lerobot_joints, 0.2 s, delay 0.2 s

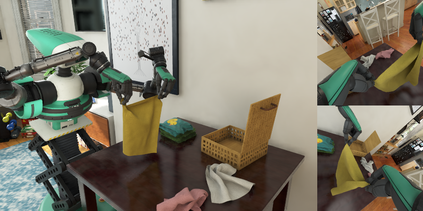R joints 135 34 -91 95 98 -69 24, 555 -15 1071, 5 -3 -100, 77 64 2, 0, tips 16 41 125, 25 51 126, 6 49 126, -10 43 56, -22 42 51. L joints 78 45 -22 107 70 -101 36, 553 204 1036, -4 -28 -96, -99 15 0, 0, tips 14 -41 125, 24 -50 125, 4 -44 124, -10 -43 56, -22 -42 51. Torso joints 139. Camera 1264 -603 1352, -63 71 -32, 75 66 -3
{"right_j1.pos": 135.2, "right_j2.pos": 34.2, "right_j3.pos": -90.6, "right_j4.pos": 95.2, "right_j5.pos": 98.0, "right_j6.pos": -69.3, "right_j7.pos": 24.4, "right_grip.pos": 0, "right_thumb_x.pos": 15.7, "right_thumb_y.pos": 41.3, "right_thumb_z.pos": 125.4, "right_index_x.pos": 25.4, "right_index_y.pos": 50.7, "right_index_z.pos": 125.8, "right_middle_x.pos": 6.3, "right_middle_y.pos": 48.5, "right_middle_z.pos": 125.9, "right_ring_x.pos": -9.8, "right_ring_y.pos": 42.5, "right_ring_z.pos": 56.2, "right_little_x.pos": -22.0, "right_little_y.pos": 41.8, "right_little_z.pos": 51.2, "left_j1.pos": 77.6, "left_j2.pos": 45.4, "left_j3.pos": -21.9, "left_j4.pos": 107.3, "left_j5.pos": 69.9, "left_j6.pos": -100.5, "left_j7.pos": 36.4, "left_grip.pos": 0, "left_thumb_x.pos": 14.4, "left_thumb_y.pos": -41.2, "left_thumb_z.pos": 124.8, "left_index_x.pos": 23.9, "left_index_y.pos": -49.6, "left_index_z.pos": 125.5, "left_middle_x.pos": 3.6, "left_middle_y.pos": -44.5, "left_middle_z.pos": 123.9, "left_ring_x.pos": -10.4, "left_ring_y.pos": -42.7, "left_ring_z.pos": 55.9, "left_little_x.pos": -21.9, "left_little_y.pos": -41.6, "left_little_z.pos": 51.1, "t1.pos": 138.8}

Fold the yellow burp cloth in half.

{"right_j1.pos": 137.2, "right_j2.pos": 33.8, "right_j3.pos": -95.1, "right_j4.pos": 96.4, "right_j5.pos": 93.2, "right_j6.pos": -69.0, "right_j7.pos": 41.2, "right_grip.pos": 0, "right_thumb_x.pos": 16.5, "right_thumb_y.pos": 62.2, "right_thumb_z.pos": 117.1, "right_index_x.pos": 21.5, "right_index_y.pos": 41.0, "right_index_z.pos": 121.9, "right_middle_x.pos": 5.1, "right_middle_y.pos": 39.3, "right_middle_z.pos": 120.5, "right_ring_x.pos": -9.9, "right_ring_y.pos": 42.2, "right_ring_z.pos": 56.2, "right_little_x.pos": -21.7, "right_little_y.pos": 41.8, "right_little_z.pos": 51.1, "left_j1.pos": 81.7, "left_j2.pos": 43.7, "left_j3.pos": -26.3, "left_j4.pos": 105.1, "left_j5.pos": 65.9, "left_j6.pos": -102.2, "left_j7.pos": 35.2, "left_grip.pos": 0, "left_thumb_x.pos": 16.7, "left_thumb_y.pos": -60.5, "left_thumb_z.pos": 117.3, "left_index_x.pos": 20.9, "left_index_y.pos": -39.3, "left_index_z.pos": 121.4, "left_middle_x.pos": 4.7, "left_middle_y.pos": -38.7, "left_middle_z.pos": 120.4, "left_ring_x.pos": -10.6, "left_ring_y.pos": -43.0, "left_ring_z.pos": 55.7, "left_little_x.pos": -21.3, "left_little_y.pos": -40.8, "left_little_z.pos": 51.8, "t1.pos": 140.1}
